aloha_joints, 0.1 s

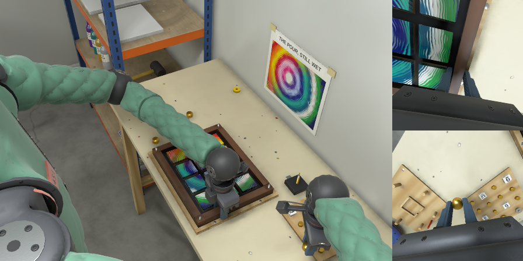R joints 90 57 -111 118 -101 71 -85, 652 -284 111, -1 0 -100, 55 83 0, 24. L joints 51 27 -79 116 54 -97 79, 558 -35 26, 0 0 -100, -6 -100 0, 27. Torso joints 780. Base. Camera 144 -590 1029, 37 61 -70, 85 -52 -1
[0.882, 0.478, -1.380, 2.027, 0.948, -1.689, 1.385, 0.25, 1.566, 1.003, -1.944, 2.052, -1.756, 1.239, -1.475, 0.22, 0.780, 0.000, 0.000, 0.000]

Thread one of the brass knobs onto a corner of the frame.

[0.882, 0.478, -1.379, 2.030, 0.949, -1.691, 1.387, 0.33, 1.566, 1.003, -1.944, 2.052, -1.756, 1.239, -1.475, 0.00, 0.781, 0.000, 0.000, 0.000]
